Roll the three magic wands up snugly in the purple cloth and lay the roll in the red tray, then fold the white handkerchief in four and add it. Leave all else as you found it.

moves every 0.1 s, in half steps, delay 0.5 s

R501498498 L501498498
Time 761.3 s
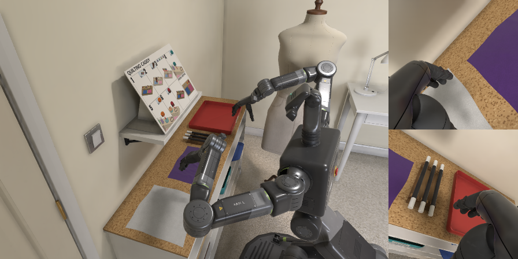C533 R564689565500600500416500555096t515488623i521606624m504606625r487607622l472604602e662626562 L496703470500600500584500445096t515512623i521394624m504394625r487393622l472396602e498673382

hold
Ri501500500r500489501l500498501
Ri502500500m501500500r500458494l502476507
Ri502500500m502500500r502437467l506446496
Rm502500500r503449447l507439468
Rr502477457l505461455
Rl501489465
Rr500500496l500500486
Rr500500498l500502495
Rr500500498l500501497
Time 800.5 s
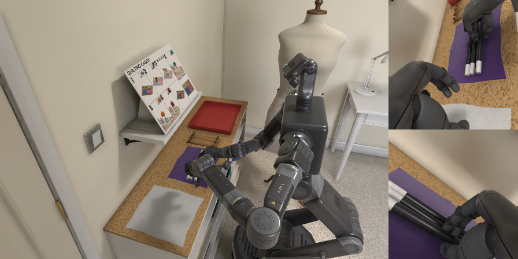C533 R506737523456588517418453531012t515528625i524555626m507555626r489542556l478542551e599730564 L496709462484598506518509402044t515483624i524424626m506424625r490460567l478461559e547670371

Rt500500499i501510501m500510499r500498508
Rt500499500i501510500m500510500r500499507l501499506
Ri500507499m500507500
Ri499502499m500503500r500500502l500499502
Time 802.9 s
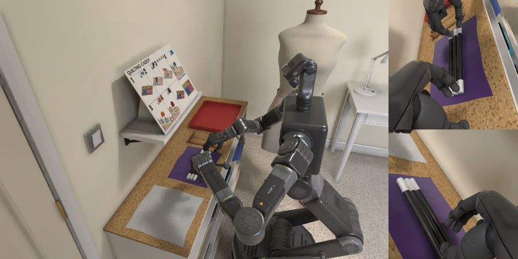C533 R516723529466594505409468476022t515528624i524566625m507565625r490540566l478539560e599718588 L502716475487599505496505400044t515483624i524424626m506424625r490460567l478461559e539680379

R517502518507462488500 L517514527498514499500
R517504518507462488500 L515514527498514499500
R517502518507462488500 L515514527498514499500
R517504518505462488500 L515514525498512499500
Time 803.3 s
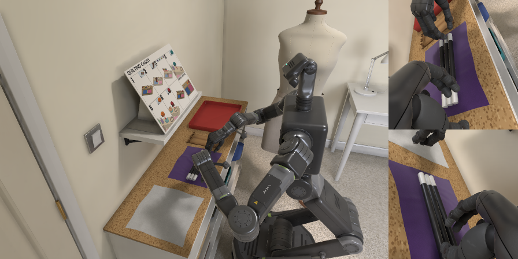C533 R520724533472596502416476451022t515528624i524566625m507565625r490540566l478539560e601709600 L505720480489599504487503401044t515483624i524424626m506424625r490460567l478461559e536684384

R515502519507462488500 L514510521498510500500e486506520
R517504516507462488500 L513508517498510500500e488502517
R516502515507462488500 L510508516500508500500
R516502515506464490500 L507506513500506498500
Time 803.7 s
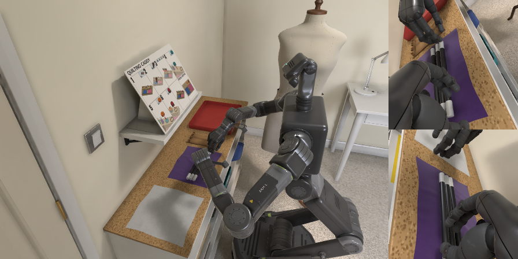C533 R523725536479598501430486430022t515528624i524566625m507565625r490540566l478539560e602701607 L508723486490599504477502403044t515483624i524424626m506424625r490460567l478461559e532687390

R513502511504472493500 L507506511500504498500
R511502510504480493500 L506502509498504500500
R505500505503488495500 L505500505
L502498501500502500500
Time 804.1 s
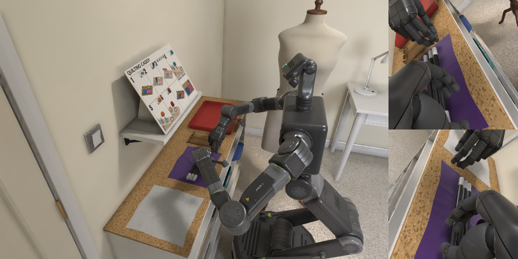C533 R526726540487599501450495414022t515528624i524566625m507565625r490540566l478539560e600695611 L510726490491600503470500405044t515483624i524424626m506424625r490460567l478461559e530689394

hold
hold
hold
R504520499499502494500t500494500i500506500m500506500 L498520500499500494500
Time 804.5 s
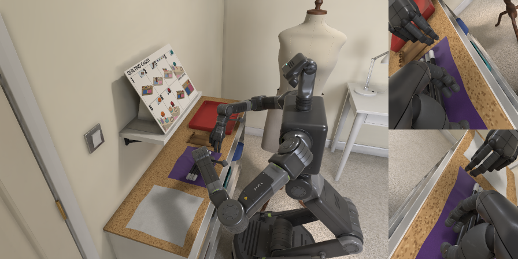C533 R529727542492600503466500406022t515528624i524566625m507565625r490540566l478539560e598692611 L511727492492600503467500406044t515483624i524424626m506424625r490460567l478461559e529690397

R506540499495502489500t500489500i500511500m500511500 L496540501495500489500
R506550499495500487500 L496550501495500487500
R501542498496500491500 L499542502496500491500
R501534498 L498534500
R504526499t500499500 L500526500
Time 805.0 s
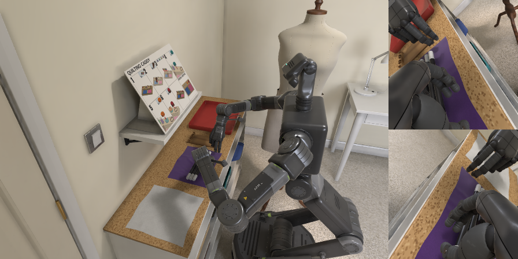C533 R529727542492600503467500406022t515528624i524566625m507565625r490540566l478539560e598692611 L511727492492600503466500406044t515483624i524424626m506424625r490460567l478461559e529690397

R504514501 L502514500
hold
Lm500499500
R500500500
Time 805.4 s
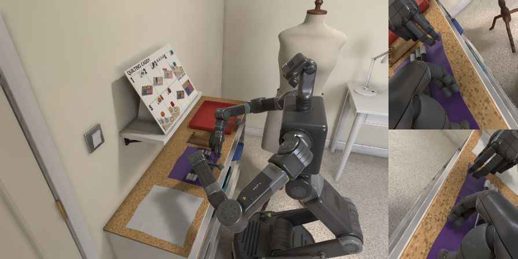C533 R529735542499600500467500406043t515518624i524576625m507576625r490540566l478539560e598695609 L510736492500600500466500406044t515483624i524424626m506424625r490460567l478461559e529694400

Li500499500
Rm499501500 Lt500501500
R502502500t500499501
Lm501499501
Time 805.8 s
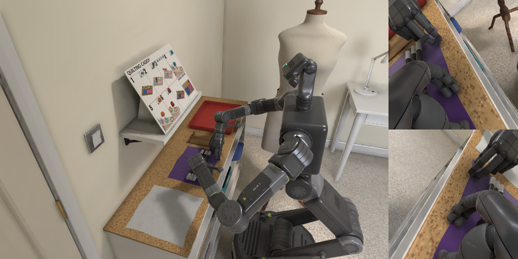C533 R530739542500600500467500406044t515517624i524577625m507576625r490540566l478539560e599697609 L510739492500600500466500406044t515483624i524424626m506424625r490460567l478461559e529695400

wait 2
R500504500t500505500i500495500m501495500 L502502501t500495500i500505500m500505500
R500504498t500506500 L503502503
R499504496i500495500m500495500 L505502503i500505500m500505500
R500504494t500507499i500495500m500495500 L502502501t500496500i500506500m500505500
R500504492i500495500m500495500 L502502501t500495500i500506500m500505500
R499504490i500495500m500495500 L503502503i500506500m500505500
Rt500506500i500495500m500495500 Lt500495500i500507500m500505500
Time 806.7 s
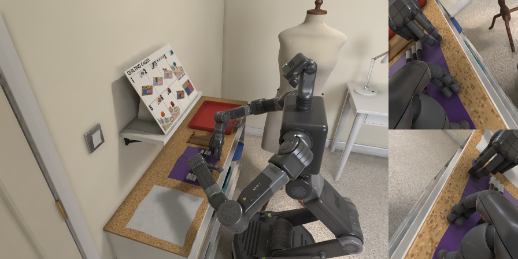C533 R529739542500600500466500406044t515517625i524576625m506576625r490540566l478539560e598697608 L510739492500600500466500406043t515483624i524424626m507424625r490460567l478461559e529695400

R498502492i500495500m500495500 L502502501t500495500i500507500m500505500
R498504492t500506500i500495500m500495500 L502502501t500495500i500508499m500505500
R498504492t500508499i500495500m500495500 L502502501t500495500i500509499m500505500
R500504492t500509499i500495500m500495500 L502502501t500495500i499508499m500505500
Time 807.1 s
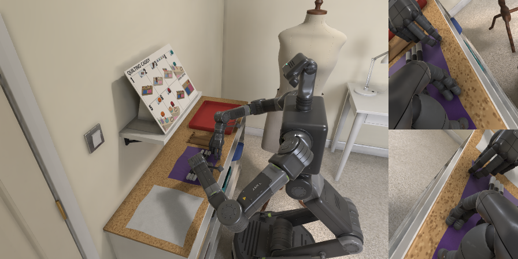C533 R529739541500600500466500406034t515520625i524569625m506569625r490540566l478539560e598697608 L510739494500600500466500406033t515478625i524430626m506431625r490460567l478461559e529695401

R500504492t500510499i500494500m500495500 L503502503t500494500i500506500m500505500
R500504492i500494500m500495500 L503502505t500493500i500505500m500505500
R500504492t500509499i500494500m500495500 L503502505t500492499i500505500m500505500
R500504492t501509499i500494499m500495500 L503502505t500491499i500506500m500506500
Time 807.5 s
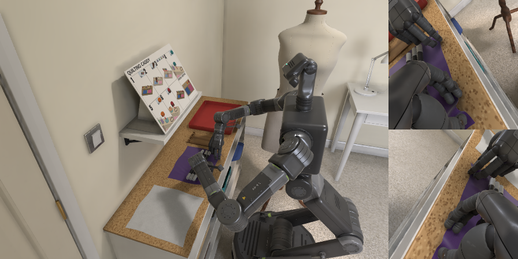C533 R529739540500600500466500406027t515520625i524562626m506562625r490540566l478539560e597697607 L511739495500600500466500406020t515473625i524437626m506438625r490460567l478461559e529696402

R500504492t501510499i500494499m500495500 L503502505t500491499i500506500m500506500
R500504492i500495499m500495500 L503502505t500492499i500506498m500506499
R500504492t501510499i500496499m500494500 L503502505t500492499m500505499
Rt501510499 Lt500492499
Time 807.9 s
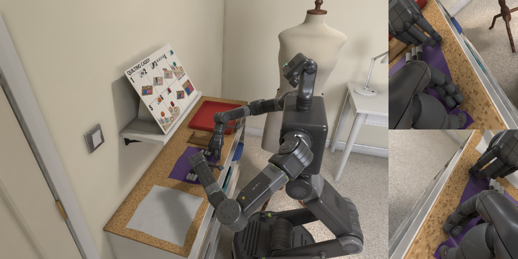C533 R529739539500600500466500406018t514524625i524556626m506557625r490540566l478539560e596697607 L511739495500600500467499406012t515471625i524444626m506443626r490460567l478461559e528696402

Rt501510499 Lm500501499
Rt500509499 Lt501491497i499500500m499504498r500500499
R500502498t500509499 Lt501486495i498502499m499506497r500500497l501499498
R498494499t500510499 L499492502501500498500t501484494i498504499m499508496
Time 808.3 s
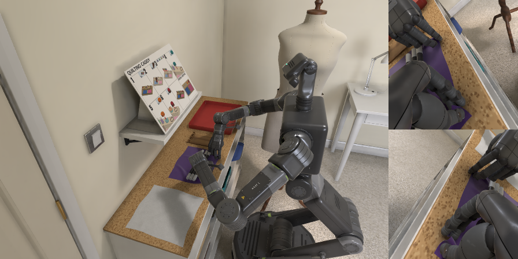C533 R528739538500600500466500406008t514527625i524549625m506551626r490540566l478539560e596698607 L511739496499600500466499406000t515464625i524451625m507450626r490460567l478461559e528696403

R492482502500500498500t500508499 L493480504r500500497l501499497
R485470506499500494500t501508498m499496498 L483468504499500494500r500500497
R480466509496500491500t501512495i498498499m499493496r500500497l500500498 L475466506496500493500r500500497l500500498
R473472515495500487500t501515494i498496498m499491495l501500497 L467472506495500487500r500500497l500500498
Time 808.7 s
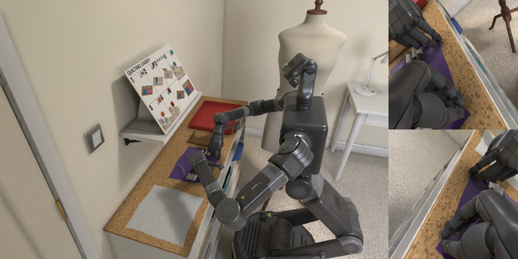C533 R528739538500600500466500406000t515533625i524547624m506547626r490540566l478539560e595698606 L511739496499600500466499406000t515462626i524453624m507450626r490460566l478461559e528696403

R468476519494500483500i498496499r500500497 L461478508494500483500r500500497l500500498
R468482519493500481500r500500497l501501497 L461482508493500481500l500499498
R477488514494500485500m498492496r500500497 L469486508494500485500r500499497l500499498
R487492507r500500497l500500498 L483490504498500490500l500499498
